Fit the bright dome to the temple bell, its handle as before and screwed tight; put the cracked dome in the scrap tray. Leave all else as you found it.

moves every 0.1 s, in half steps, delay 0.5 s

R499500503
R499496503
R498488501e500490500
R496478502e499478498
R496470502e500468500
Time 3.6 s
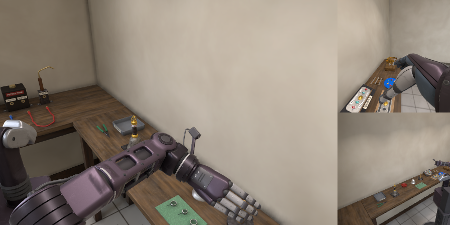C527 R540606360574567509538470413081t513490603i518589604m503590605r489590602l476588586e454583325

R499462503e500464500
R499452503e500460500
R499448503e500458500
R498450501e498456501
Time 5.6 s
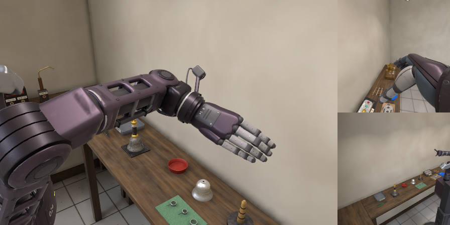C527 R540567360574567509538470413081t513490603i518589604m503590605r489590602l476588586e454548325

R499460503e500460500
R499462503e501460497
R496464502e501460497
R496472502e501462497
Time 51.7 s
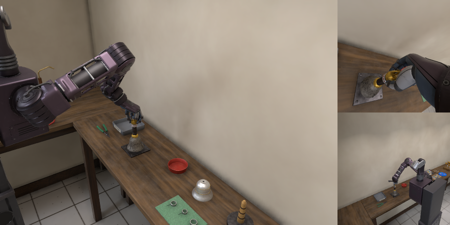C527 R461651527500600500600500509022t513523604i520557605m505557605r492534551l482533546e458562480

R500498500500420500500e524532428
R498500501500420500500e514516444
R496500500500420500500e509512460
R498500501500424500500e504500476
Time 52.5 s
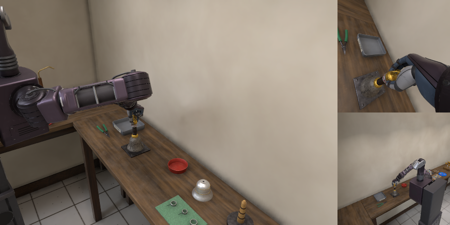C527 R461651527500600500527500596022t512523604i520557605m505557605r492535548l482534543e475576449

R497492499
hold
hold
hold
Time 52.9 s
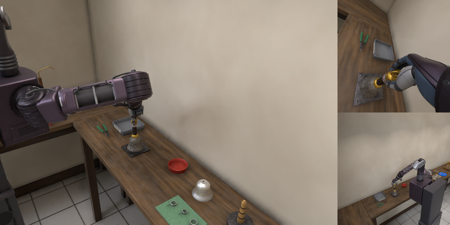C527 R461651527500600500499500600022t512523604i520556605m505557605r492535548l482534543e475576446

R497486499
R497472499
R497464495502506499500
R497466490502514499500
R497484481500522500500
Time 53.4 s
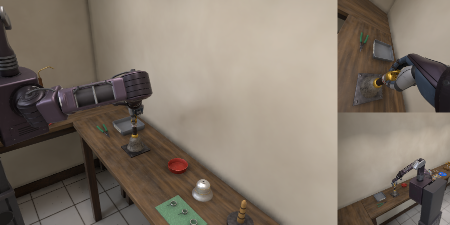C527 R461650527500600500499500600022t512523604i520556605m505557605r492535548l482534543e475575446

R498504474498530501500t503518494m500490496r500501499l500501499
R498520470500534500500
R498528470500534500500
R499532471500534500500
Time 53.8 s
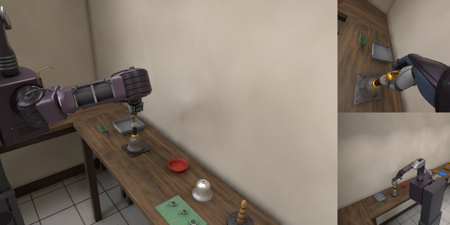C527 R461645526500600500501500600022t512523604i520556605m505557605r492535548l482534543e475572444

R497534472499534498500
R496534470499536498500
R498534470500536500500
R498534470500534500500
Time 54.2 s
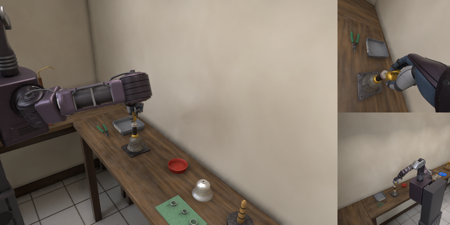C527 R461645521500600500521500598022t513523604i520556605m506557605r492535547l482535543e476575439

R498534470500534500500
R499532471500534500500
R499534471500536500500
R497538472500534500500e498530510
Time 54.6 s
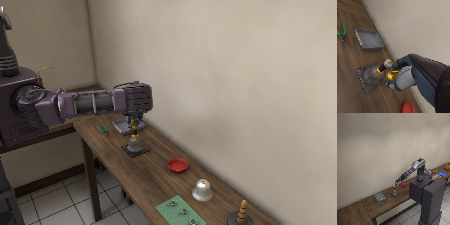C527 R461653515500600500546500589022t513523604i520557605m506557605r492535547l482535542e477583437

R496544470500534500500e498532510
R499550471499532498500e496540511
R500558473499530498500e496542511
R498562479500524500500
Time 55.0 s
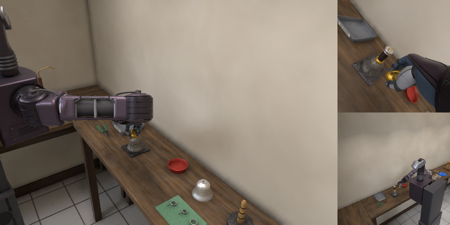C527 R462660508500600500567500574022t513523604i520557605m506557605r492535547l482535542e477590436

R497562486500518500500
R498556492500510500500
R496548497
R497534499
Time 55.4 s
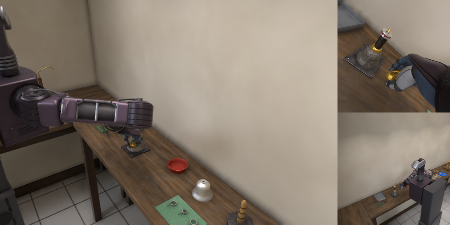C527 R462670502500600500584499555022t513523604i520557605m506557605r492535547l482535542e477597438

R498518501
hold
R498500501
hold
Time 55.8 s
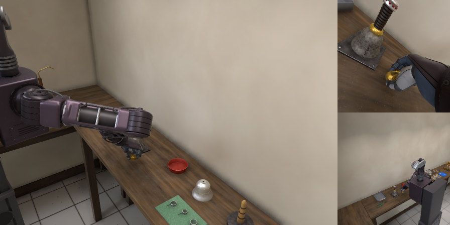C527 R462683498500600501591500542022t513523604i520557605m506557605r492535547l482535542e476607440

hold
Rt501514496i499494499m499493497
Rt500505499i500498500m500498499
Rt500499500i500501500m500501500
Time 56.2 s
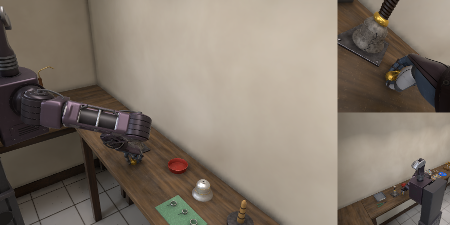C527 R462689498500600501591500542022t513523604i520557605m506557605r492535547l482535542e475610441

Rt500497500i500503500m501503500
Rt500495500i500505500m500505500
Rt500493500i500506500m500506500r500500503l501498502
Rt500495500i499503500m500504500r500499503l500498504
Rm500501500r500499506l500499503
R498498501t500495500i499505500m500505500r500500504l500500505
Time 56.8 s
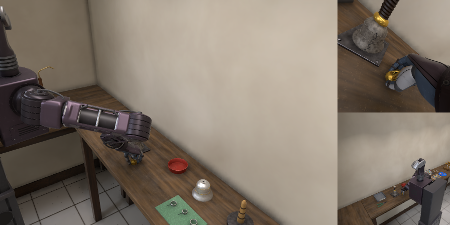C527 R462689498500600501591500542024t513522604i521558605m505558605r492535547l482535542e475610441

R498488501t500493500i500507500m500506500
R498472501r500500502
R498452501
R497438499l500500501e507456496
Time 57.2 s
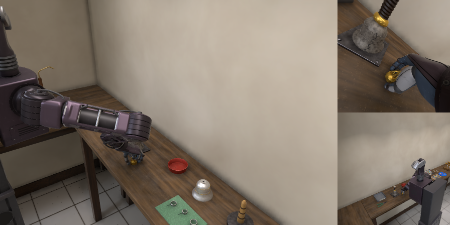C527 R462689498500600501591500542036t513515604i521564605m506564605r492535549l482533544e475610441

R497446499r500499501e508450503
R498462501e504462507
R498480501
hold
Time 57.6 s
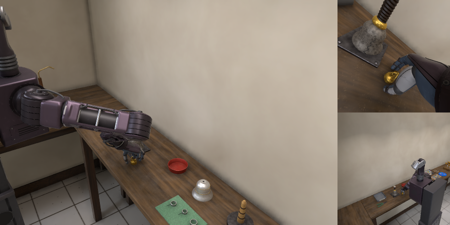C527 R462686498500600501591500542048t513509604i520570605m506570605r492535553l482533549e475608441

hold
hold
Ri500501500
Rt499496501i498506501m499492498
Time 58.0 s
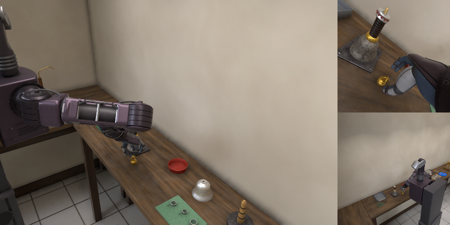C527 R462675498500600501591499542050t513508604i520570605m506570605r492534555l482533550e477599440

Rt500489501i496512501m499475484
Rt500485499i494515499m499469468
Rt501487498i495511498m500478465
Rt500492498i498506498
Ri498502499m501498489
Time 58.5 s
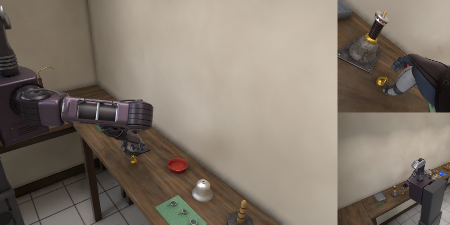C527 R462674498500600501591500542050t513508604i520571605m506570605r492534555l482533550e477598440

Rm500499495
Rm500500497
hold
hold
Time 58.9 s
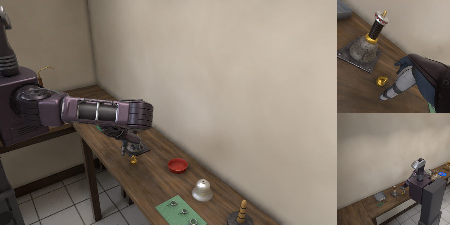C527 R462674498500600501591500542058t513492604i514587605m505537570r492534555l482533550e477598440

R497486504500502500500e501486506
R498472505500504500500e502468513
R496452515505508502500e501448520
R496438527512516501500t500509501i500495501
R496440538514522502500t500516501i500488501e495438538
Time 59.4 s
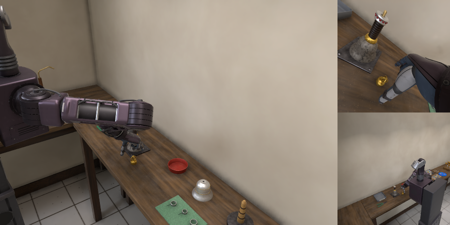C527 R462674498500600501591500542060t513490603i512587604m505537563r492534555l482533550e477598440

R497450544517526503500t500515500i500488500e490442547
R496460547518528504500t500512500e487454547
R496462547520528504500i500492499e486462543
R496462547520526504500t500507500i500495500e484464539
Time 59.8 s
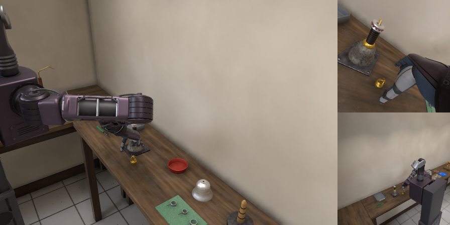C527 R462668500500600502592499539060t513490603i512587604m505537563r492534555l482533550e477592443

R496464547519526502500i500495500e481468543
R496470547519526502500t500501500e481474543
R495482543517524503500t500506500i500493500m500500499r500500499l501500499e482484540
R496504538511516504500t500501500i500497500r499500500l501500500e482494540
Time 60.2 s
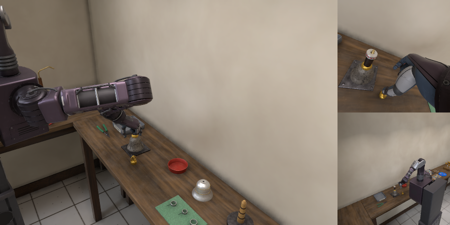C527 R461657509499599515598498521036t513507604i513573605m505537563r492534555l482533550e475580452

R499526530505508502500t501508499i501492499m500500498r500500499l500500499e484502539
R498532519t500504500i500495500m500500501r500500501l500500501e486506534
R497526513e488506526
R496514506t499502501i499497501e491500518
